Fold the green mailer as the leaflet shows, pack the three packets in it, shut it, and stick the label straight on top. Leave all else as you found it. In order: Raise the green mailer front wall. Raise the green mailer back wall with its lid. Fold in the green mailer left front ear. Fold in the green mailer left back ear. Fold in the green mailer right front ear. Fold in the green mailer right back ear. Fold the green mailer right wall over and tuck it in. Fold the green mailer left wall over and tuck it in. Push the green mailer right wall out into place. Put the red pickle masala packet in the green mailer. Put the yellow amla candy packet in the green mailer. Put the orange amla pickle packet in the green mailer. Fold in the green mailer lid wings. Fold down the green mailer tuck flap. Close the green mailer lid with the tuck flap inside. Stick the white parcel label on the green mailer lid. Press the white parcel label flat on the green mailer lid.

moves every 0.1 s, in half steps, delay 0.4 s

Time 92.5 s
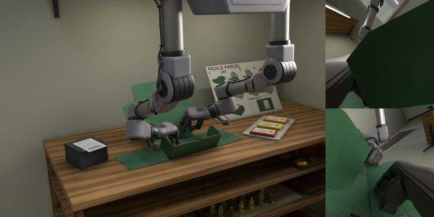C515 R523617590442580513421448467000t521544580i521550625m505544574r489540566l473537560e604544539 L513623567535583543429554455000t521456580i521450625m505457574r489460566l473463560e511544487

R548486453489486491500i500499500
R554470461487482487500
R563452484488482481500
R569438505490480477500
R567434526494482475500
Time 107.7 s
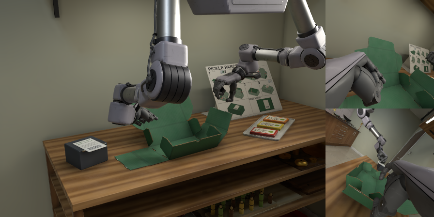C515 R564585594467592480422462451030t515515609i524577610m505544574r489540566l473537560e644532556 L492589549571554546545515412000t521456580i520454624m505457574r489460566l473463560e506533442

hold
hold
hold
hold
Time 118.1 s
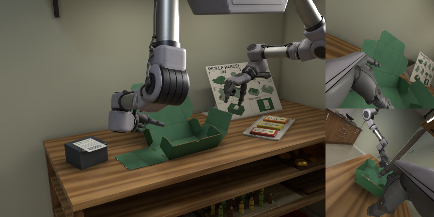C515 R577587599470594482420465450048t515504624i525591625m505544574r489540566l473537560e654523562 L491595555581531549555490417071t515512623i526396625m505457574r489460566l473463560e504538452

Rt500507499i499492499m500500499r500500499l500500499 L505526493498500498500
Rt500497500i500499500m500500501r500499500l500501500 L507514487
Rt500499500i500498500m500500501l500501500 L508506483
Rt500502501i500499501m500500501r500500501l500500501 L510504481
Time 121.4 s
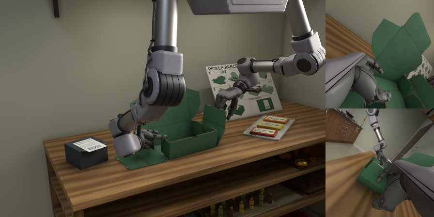C515 R566601591471594482420466450025t515519624i523575625m505543574r489541566l473537560e636537550 L496608552583522552555491417030t518486625i523424626m505457571r489460563l473463557e503540459

hold
Lt497500500i500504500m500500501
L502508498t497498500i500506500m500500499
Lr500500499l500500499
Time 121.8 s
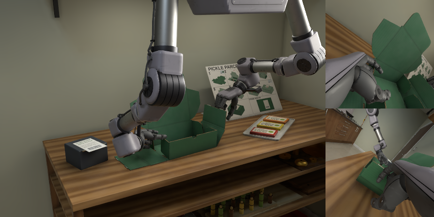C515 R566601591471594482420466450025t515519624i523575625m505544574r489541566l473537560e636537550 L496608552583522552555490417030t518484625i523423626m505457571r489459563l473462557e503540459

Lt497497500m500500498
hold
Li500498500
Lm500500501
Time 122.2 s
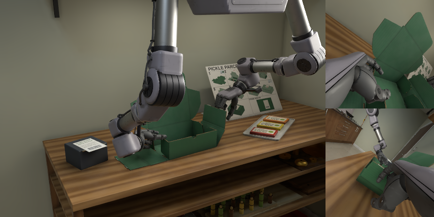C515 R566601591471594482420466450025t515519624i523575625m505544574r489541566l473537560e636537550 L496608552583522552555490417024t519482625i523429625m505457571r489459563l473462557e502540459

Lr500500501l500500501
Lt497501500i500497500m500500502
R498498498 Lt497502500
R481496488 Lr500500501
R464494477498500502500 Lm500500501l500500501
R453492472498500504500
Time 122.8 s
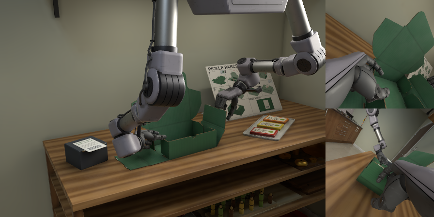C515 R566601591471594482420466450025t515519624i523575625m505543574r489541566l473537560e636537550 L496608552583522552555490417021t518479625i523429625m505457571r489459563l473462557e502540459

R453490472498500504500
R455494472
R457498472500500500500 Lr500500501
R457504476502500496500
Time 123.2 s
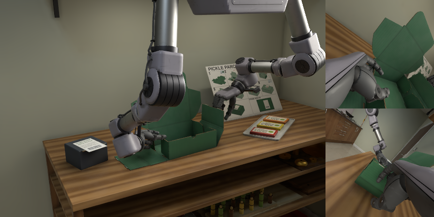C515 R561600588470594481421465451025t515519624i523574625m505543574r489541566l473537560e631539546 L496608552583522552555491417022t518479624i523428625m505457572r489459564l473462558e502540459

R464512479505500491500
R470520481511500485500
R474524484512500479500 Lm500500501
R481530488510500481500i500504501
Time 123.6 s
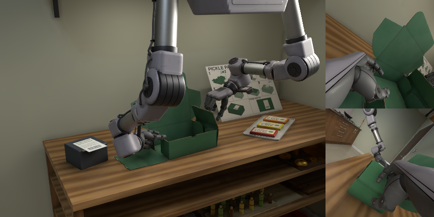C515 R551599582469593481421464451025t515519624i523574625m505544574r489541566l473537560e620542539 L496608552583522552555491417022t518479624i523428625m505457572r489459565l473462558e502540459

R489534493509500485500
R502540498i500505501
R508540503504500496500
R509526505
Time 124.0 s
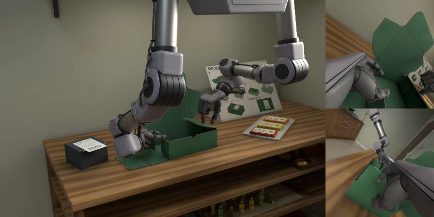C515 R545603579480597488417477449024t515519624i523571625m505544574r489541566l473537560e607543531 L496608552583522552555491417022t518479624i523428625m505457573r489459565l473462558e503540459

Ri500499500
Ri500498500
R502502500i500497500m500500501
Rt500501500i500499500
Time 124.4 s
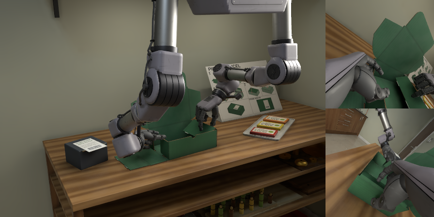C515 R545611579485598491417482448027t515519624i523578626m505544574r489541566l473537560e604543531 L496608552583522552555491417022t518479624i523428625m505457573r489459565l473462558e503540459

R502504500505500491500t500504500
R502506498509500485500
R500506498510500483500t500504500
R502506498509500485500t500503500m500500501
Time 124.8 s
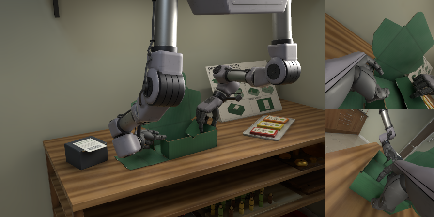C515 R545611579485598491416483448027t515519624i523578626m505543574r489541566l473537560e604543531 L496608552583522552555491417022t518479624i523428625m505457573r489459565l473462558e502540459

R502506498505500489500t500503500
Rt500503500
Rt500503500
Rt500503500i500499500
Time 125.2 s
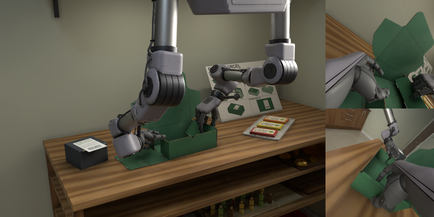C515 R545611579494600497415494447023t515523624i523578626m505543573r489541566l473537560e598542526 L496608552583522552555491417022t518479624i523428625m505457573r489459565l473462558e502540459

Rt500503500
Rt500503500
Rt500503500
Rt500503500
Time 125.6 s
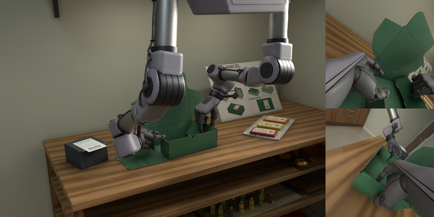C515 R545611579497600498415497447019t515527624i523579626m505543572r489541566l473537560e597542526 L496608552583522552555491417022t518479624i523428625m505457573r489459565l473462558e503540459

Rt500503500
hold
Rt500502500
Rt500503500
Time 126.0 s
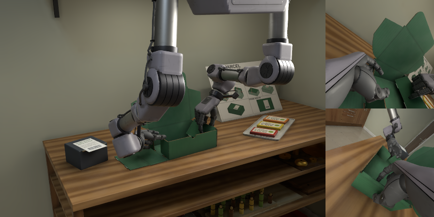C515 R545611579497600498415497447016t515530624i523579626m505543572r489541566l473537560e597542526 L496608552583522552555491417022t518479624i523428625m505457573r489459565l473462558e503540459

hold
Rt500503500
hold
Rt500501500
Rt500505498i499492499m500500501r500500499l500500499
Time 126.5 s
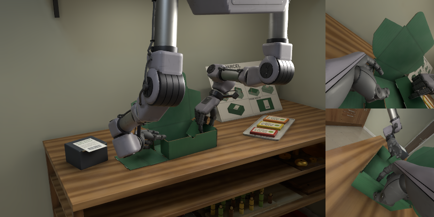C515 R546611579497600498415497447011t515535624i523579626m505543572r489541566l473537560e597542526 L496608552583522552555491417022t518479624i523428625m505457573r489459565l473462558e503540459

Rm500501500r500500498l500501498
Rt500505498i499492499m500500499
Rr500500498
Rl500500499
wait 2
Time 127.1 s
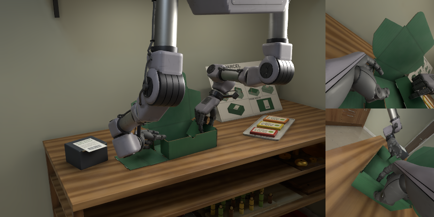C515 R545612579497600498415497447010t515536624i523577626m505544571r489541564l473538558e597542526 L496608552583522552555491417022t518479624i523428625m505457573r489459565l473462558e502540459

R504506500495500509500
R506508501490500517500
R508508503486500523500t501508498
R508508503483500528500i499493499m500499500r500500499l500500499
R508510503481500530500t501510497i499492498
R508510501481500530500t501510497i499490498m500500499r500500499
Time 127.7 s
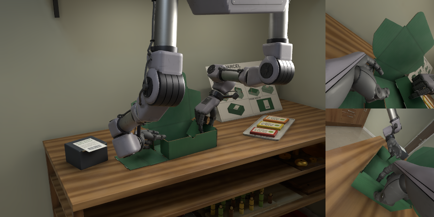C515 R545612579493600496415492447010t515535624i523576626m505544570r489541563l473538557e601543528 L496608552583522552555490417022t518479624i523428625m505457573r489459565l473462558e503540459

R506510499481500530500t501510497r500500499
R504508500483500528500
R502508498486500521500l500500499
R500506498490502517500t501507498
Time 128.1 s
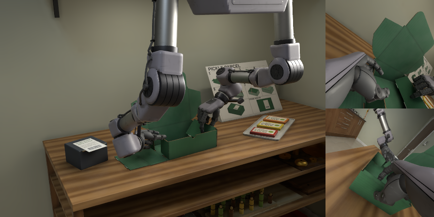C515 R546612579474595484419469449007t515537623i523574625m505544570r489541562l473538556e612543538 L496608552583522552555491417022t518479624i523428625m505457573r489459565l473462558e503540459

R500508498493502511500
R498510496496500504500
R496510496t502505499i499489498
R495512494
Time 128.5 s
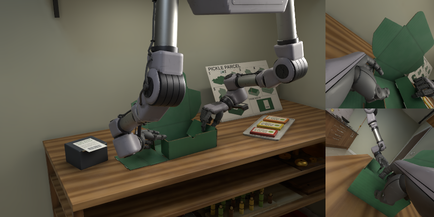C515 R546612580458587474426451454005t515539622i523575625m505544569r489541562l473538556e616543545 L496608552583522552555491417022t518479624i523429625m505457573r489459565l473462558e503540459

R495512494503500492500
R493512493508500483500
R491512491514500475500
R491514491515500470500
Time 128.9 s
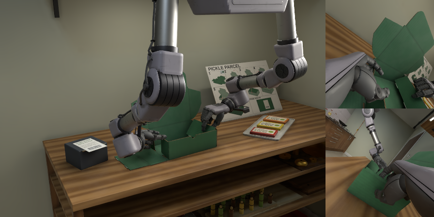C515 R547613580455585473428447455005t515540622i523575625m505544569r489541562l473538555e616543546 L496608552583522552555491417021t518479624i523429625m505457573r489459565l473462558e503540459

R489516491517500468500t501506498
R491518491517500468500t501507498i499487498r500500499
R491518491517500468500t501508497i499486498m500500503
R493520491517500468500t501510496i499485497
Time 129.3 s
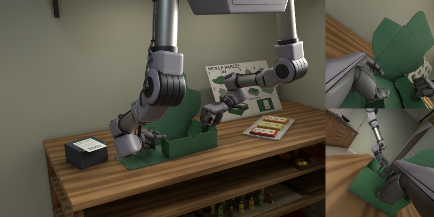C515 R547613580466592480422460451004t515541622i523575625m505544566r489541562l473538555e613543539 L497608552583522552555491417021t518479624i523429625m505457573r489459565l473462558e503540459

R493520493515500472500
R497520492510500479500t501513495i499484497m500501503r500501499l500501499
Rt501515494i499484497
R502520496
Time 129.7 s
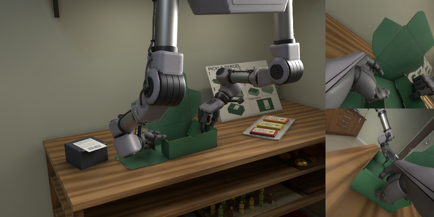C515 R546612580485599492416483448004t516540623i523575625m505543564r489541561l473538555e603543530 L496608552583522552555491417021t518479624i523429625m505457573r489459565l473462558e503540459

Rt502517494i499483497m500500501
hold
hold
Rt502518492i499482496r500500499l500500499
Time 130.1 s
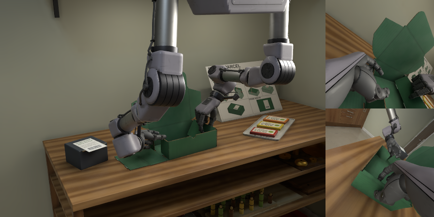C515 R545612579495600497415495448005t516538623i523573624m505544565r488542560l473539554e598542527 L496608552583522552555490417021t518479624i523429625m505457573r489459565l473462558e503540459

R502516498502500498500t502520492i498481496
R504510498498500504500
R504506498495498509500t502522491i498479495m500501500r500500499
R504504498493498511500
R504504500491500515500t503524489i498477493l500501499
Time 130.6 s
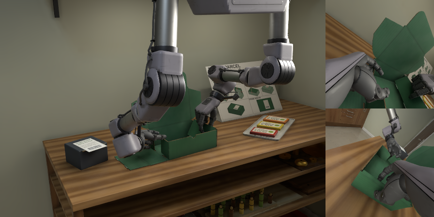C515 R546612579495600497415495448005t516538623i523572624m505544566r488542559l473539553e598542527 L496608552583522552555490417021t518479624i523429625m505457573r489459565l473462558e503540459

R504506500486500521500
R504506500484500526500t504525488i498475492m500500499r500501499
R504504500483498530500
R504504500483498530500t504526488i498473491m500500499l500500499
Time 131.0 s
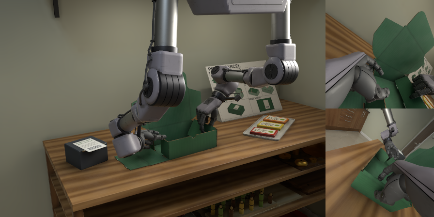C515 R546612579487599492416484448005t515538623i523571625m505545566r488542558l473539553e604543531 L496608552583522552555490417021t518479624i523429625m505457573r489459565l473462558e503540459

R502506500483500528500t504526487i498472489m500500499r500500499
R502504498484500524500t504526487i497471488
R500502498488500519500t505527487i498469488m500500499
R498504498493500513500
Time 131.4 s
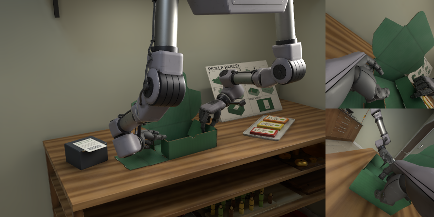C515 R546612579468593480421462451003t515540622i523571625m505545565r488543557l472540552e613543540 L496608552583522552555490417022t518479624i523428625m505457573r489459565l473462558e503540459

R498506498
R498508498498498504500t505525488i497468487m500500499r500501499
R496510496
R496512496502498496500
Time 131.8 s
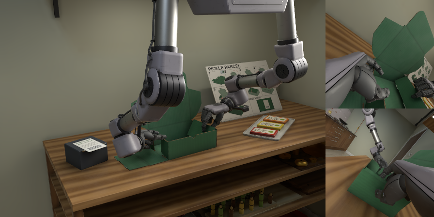C515 R547613579456586473427449455002t515541622i523572625m505545564r488542557l472540551e616543545 L496608552583522552555490417022t518479624i523428625m505457573r489459565l473462558e503540459

R493510495507500487500
R493512493510500481500t504526486i497468487l500501499
R491512493514498475500
R491514493517498470500
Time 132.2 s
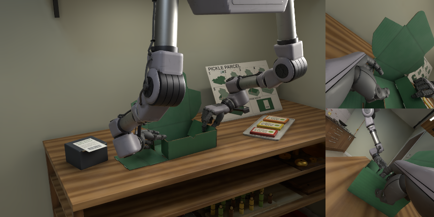C515 R547613580456586473427449455002t515542622i523572626m505546563r488543556l472540551e616543546 L496608552583522552555490417022t518479624i523428625m505457573r489459565l473462558e502540459

R491516493519500468500
R491516493519500466500
R493518493517500468500i497470489
R493520495515500472500
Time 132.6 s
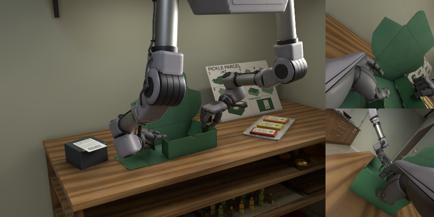C515 R546613579471594482420466450002t515542622i523572625m505545561r488543556l472541551e612543538 L496608552583522552555491417022t518479624i523428625m505457573r489459565l473462558e503540459

R498520496514500477500
R500520498510498483500
hold
hold
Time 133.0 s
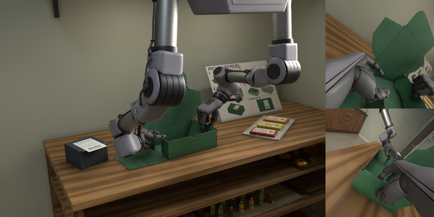C515 R546612579490599493415488448003t515539622i523569623m505545563r488543556l472541551e602543529 L496608552583522552555491417022t518479624i523428625m505457573r489459565l473462558e503540459

R502522500506500495500
hold
hold
R504516500502498500500t503524489i498480494
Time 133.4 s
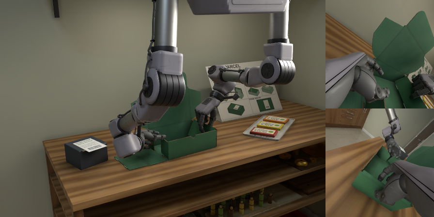C515 R545612579495600496415494448004t515539623i522569623m505545563r488543556l472541551e598542527 L496608552583522552555490417021t518479624i523428625m505457573r489459565l473462558e503540459

R504510500500498502500t501508497i499493499
R504506500498500504500t500499500i500500501
R504502500498500504500i500501500
R504500502
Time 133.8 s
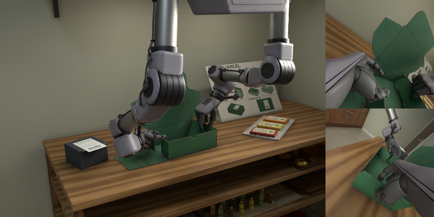C515 R545612579494600496415493448004t515538623i522569623m505545563r488543556l472541551e599542527 L496608552583522552555490417021t518479624i523428625m505457573r489459565l473462558e503540459

Rt500500499
R502502500t500498500i500499500
R502502500500500500500t500498500i500499500
Rt500499500
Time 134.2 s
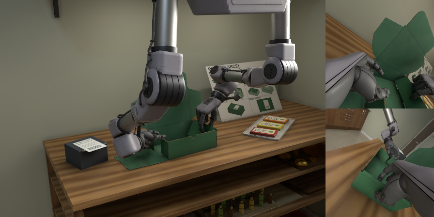C515 R546612579491599495415490448008t515536623i523572623m505545563r488543556l472541551e601543528 L496608552583522552555490417021t518479624i523428625m505457573r489459565l473462558e503540459

hold
hold
R502502500498500502500t500498501i500504502m500498512r501497511l501497509
R502502500496500504500t500500501
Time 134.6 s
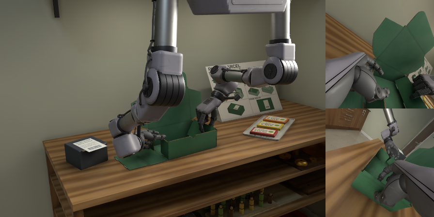C515 R546612579491599495415490448010t515535623i523573624m505545563r488543556l472541551e601543528 L496608552583522552555490417021t518479624i523428625m505457573r489459565l473462558e503540459

R504500502497500506500
R502502502497500506500r500500502
R502504500497500506500t501502501i500499500
R502502500495500507500i500499500m500501502
R502502500495500507500t500503500
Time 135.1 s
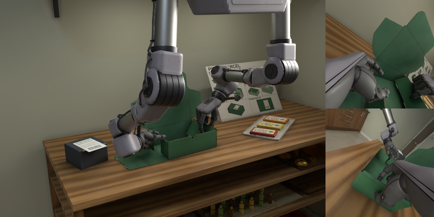C515 R546611579489599493416487448011t514534624i523578625m505542571r489540565l473538558e603543530 L496608552583522552555490417022t518479624i523428625m505457573r489459565l473462558e503540459

R502502500497500506500t500504500i500499500
R500502500497500506500t500504500i500499500
R502500500495500507500t501504498i500494499
R502500500495498509500t500506497i499491499m500500499r500500499l500500499
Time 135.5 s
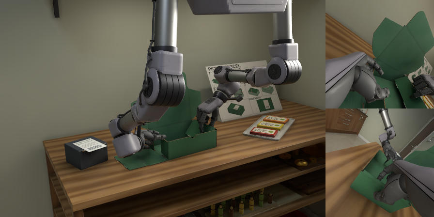C515 R546611579484598490416481449011t515536625i523579626m505543573r489540566l473538559e606543532 L496608552583522552555490417022t518479624i523428625m505457573r489459565l473462558e503540459

R500500500497498508500i499491499r500500498l500500498
R500500500497500506500t501507498m500500498r500500498
R500498500497500506500t501508498r500500498
Rt502509497i500494499m500500498l500500499
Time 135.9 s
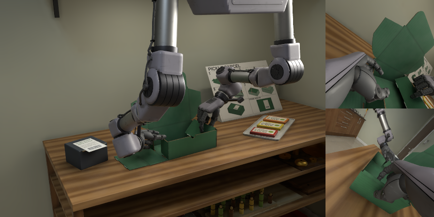C515 R546611579479597487417475449009t515537625i523579625m505543573r489540566l473538559e609543534 L496608552583522552555491417022t518479624i523428625m505457573r489459565l473462558e503540459

R500500500498500502500t501511497i499493499r500500498
Ri499491499l500501498
Rt501511496i499490498m500500499
Rt502513496i499489498r500501499
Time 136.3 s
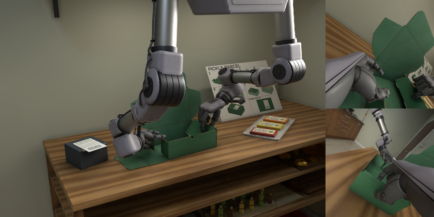C515 R546611579474595484419470449007t515538624i523576625m505543571r489540564l473538558e611543536 L496608552583522552555490417022t518479624i523428625m505457573r489459565l473462558e503540459

Rt502514495i499489498m500500499
Rt502515495i499488498m500500499r500501499
Rt502516494i499487497m500500499r500500499l500500499
Rt502517494i499486497m500500499
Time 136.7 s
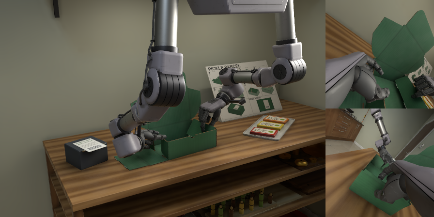C515 R546611579474595484419469450004t515540624i523573625m505543570r489540562l473539556e611543536 L496608552583522552555490417022t518479624i523428625m505457573r489459565l473462558e503540459

Rt503518493i499485496m500501499r500500499
Rt503518492i499484496m500501499l500500499
R498500498500500500500t503519492i499483496m500500499
Rt503520491i499482495m500500499r500500499
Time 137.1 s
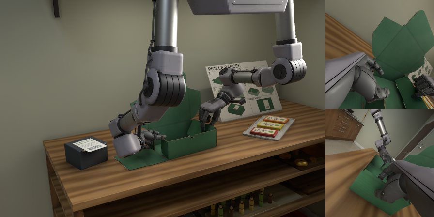C515 R546611579474595484419469450002t515541624i523573625m505543569r488541561l473539555e611543536 L496608552583522552555490417022t518479624i523428625m505457573r489459565l473462558e503540459

Rt503521491i498481495m500500499
Rt503522490i498480494m500500499
hold
Rt504524489i498478493m500500499r500501499l500501499
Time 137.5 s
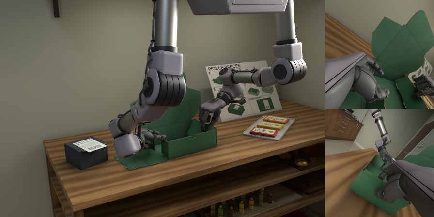C515 R546611579474595484419470450002t515541624i523572625m505544567r488541560l473539554e611543536 L496608552583522552555490417022t518479624i523428625m505457573r489459565l473462558e503540459

hold
Rt504526487i498476492m500500499r500501499
R498502500495500509500
R500502500492500517500t505527486i498474491m500500499r500500499l500500499
R502502502488498521500
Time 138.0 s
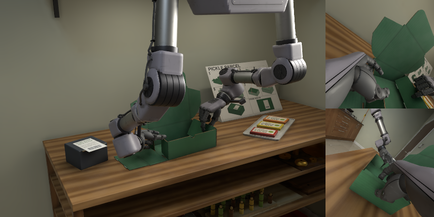C515 R546611579474595484419470450001t514542623i523572625m505544566r488542558l472539553e611543536 L496608552583522552555490417022t518479624i523428625m505457573r489459565l473462558e503540459

R502502500486498523500t505528486i497471490m500501499r500500499
R502502500488498521500t505528485i497470488m500501499
R502502500489500515500i497468488l500501499
R500500500495500509500t505528485i497467487m500500499r500501499
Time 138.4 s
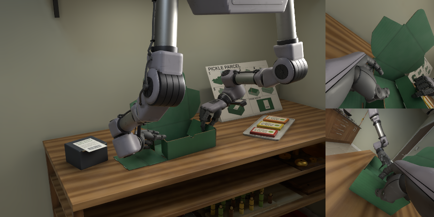C515 R546611579465591479422459452000t514543623i523572625m505544565r488542557l472539552e614543540 L496608552583522552555490417022t518479624i523428625m505457573r489459565l473462558e503540459

hold
R500500498498498502500
hold
hold
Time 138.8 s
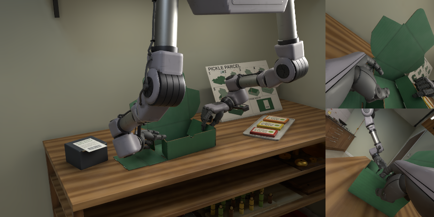C515 R546611579456585473427448455000t514545622i523573626m505545564r488543557l472540551e617543545 L496608552583522552555491417022t518479624i523428625m505457573r489459565l473462558e503540459

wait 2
R500506498t506527486i497466486m500500499
R500512498
R498514498
R498512498500498500500
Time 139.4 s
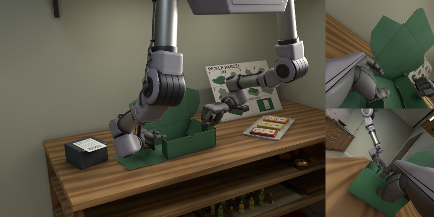C515 R546611579455585473427448456000t514545622i523573626m505545563r488543556l472540551e617543545 L496608552583522552555491417022t518479624i523428625m505457573r489459565l473462558e503540459

R496512496505498493500t506525487
R493510495511498485500
R491510493514498477500t505526485i497465487
R491512493517500470500
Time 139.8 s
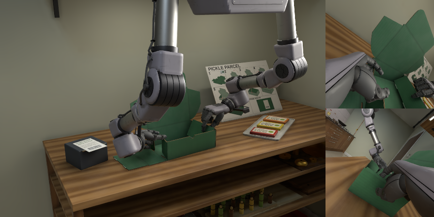C515 R547613579455585473427448456000t514546622i523575626m505545562r488543556l472540551e616543546 L496608552583522552555491417022t518479624i523428625m505457573r489459565l473462558e503540459

R491514493519500468500
R491516493519500468500
R493518493519500466500
R493520495519498468500
